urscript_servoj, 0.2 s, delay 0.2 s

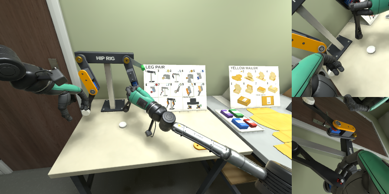R joints 62 40 -56 105 -46 -19 31, 683 -48 177, 100 -1 2, 0 91 42, 24, tips 16 26 124, 23 64 125, 6 65 125, -10 43 56, -22 42 51. L joints 117 61 -86 111 82 -69 31, 561 176 157, -1 0 -100, -93 37 0, 52, tips 15 -13 124, 24 -80 125, 6 -80 125, -10 -40 66, -21 -39 60. Torso joints 143. Base. Camera 211 -15 405, 86 -16 -48, -16 -99 4
servoj([1.0876, 0.6989, -0.9751, 1.8391, -0.8039, -0.3253, 0.5488]) # right
rq_move(190) # right
set_thumb([0.016, 0.026, 0.124]) # right
set_index([0.023, 0.064, 0.125]) # right
set_middle([0.006, 0.065, 0.125]) # right
set_ring([-0.010, 0.043, 0.056]) # right
set_little([-0.022, 0.042, 0.051]) # right
servoj([2.0447, 1.0639, -1.5095, 1.9371, 1.4395, -1.1995, 0.5463]) # left
rq_move(117) # left
set_thumb([0.015, -0.013, 0.124]) # left
set_index([0.024, -0.080, 0.125]) # left
set_middle([0.006, -0.080, 0.125]) # left
set_ring([-0.010, -0.040, 0.066]) # left
set_little([-0.021, -0.039, 0.060]) # left
set_torso([0.143])
set_base([0.000, 0.000, 0.0000])

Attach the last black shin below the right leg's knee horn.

servoj([1.0940, 0.6723, -0.9632, 1.7928, -0.8189, -0.2999, 0.5575]) # right
rq_move(230) # right
set_thumb([0.019, 0.058, 0.112]) # right
set_index([0.021, 0.049, 0.120]) # right
set_middle([0.005, 0.051, 0.119]) # right
servoj([2.0418, 1.0600, -1.5112, 1.9287, 1.4400, -1.1967, 0.5418]) # left
set_index([0.023, -0.079, 0.125]) # left
set_ring([-0.010, -0.040, 0.065]) # left
set_little([-0.021, -0.039, 0.059]) # left
set_base([0.000, 0.000, 0.0002])
